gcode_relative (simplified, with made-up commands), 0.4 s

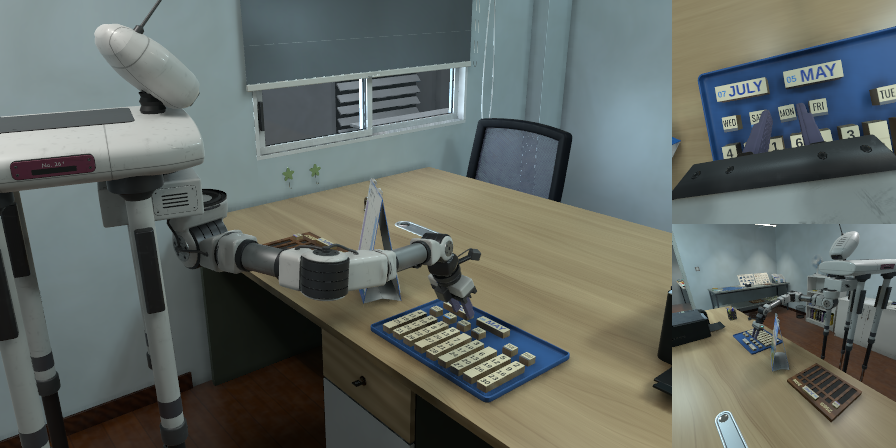R 855 -136 810, 45 12 -89, 27 -96 0, 35. Base. Camera 64 -1351 1558, 33 88 -34, 93 -36 -3

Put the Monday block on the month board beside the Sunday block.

G91 G1 X0.8 Y-0.5 Z-7.6
